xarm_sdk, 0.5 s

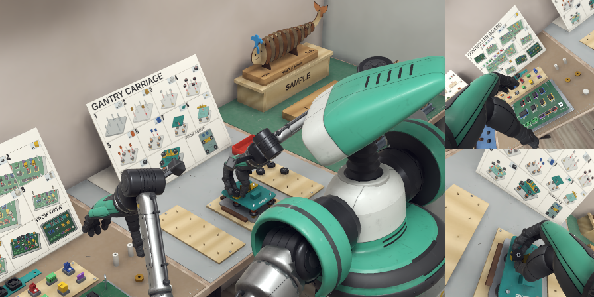R 490 -110 909, 0 0 -100, 98 -18 0, 15, tips 7 32 123, 26 61 125, 6 63 125, -10 42 57, -22 42 52. L 363 380 1115, 0 0 -100, -100 0 0, 96, tips 15 12 123, 21 -106 124, 4 -106 125, -13 -107 122, -28 -104 102. Base. Camera -591 1088 2065, 58 -61 -53, -73 -68 -1
right.set_servo_cartesian([490.4, -110.5, 909.2, 179.9, 0.1, 79.9])
right.set_gripper_position(131)
right.move_thumb(7.2, 32.3, 122.7)
right.move_index(25.6, 61.0, 125.1)
right.move_middle(5.9, 63.2, 124.8)
right.move_ring(-10.2, 41.6, 56.8)
right.move_little(-21.7, 41.7, 51.6)
left.set_servo_cartesian([363.0, 380.5, 1115.2, -180.0, 0.0, -90.0])
left.set_gripper_position(850)
left.move_thumb(15.0, 12.0, 123.1)
left.move_index(21.1, -105.7, 124.2)
left.move_middle(4.0, -106.2, 125.3)
left.move_ring(-12.5, -106.9, 121.5)
left.move_little(-28.1, -104.4, 102.2)
base.move(0.0, 0.0, 0.0)

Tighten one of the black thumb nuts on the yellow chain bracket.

right.set_servo_cartesian([490.2, -111.4, 908.5, 179.8, 0.0, 65.9])
right.set_gripper_position(150)
right.move_thumb(7.6, 30.6, 122.6)
right.move_index(25.7, 62.2, 124.4)
right.move_middle(6.1, 64.9, 125.0)
right.move_ring(-10.8, 41.9, 56.5)
right.move_little(-21.3, 41.5, 51.6)
left.set_servo_cartesian([363.0, 379.9, 1115.5, -180.0, 0.0, -90.0])
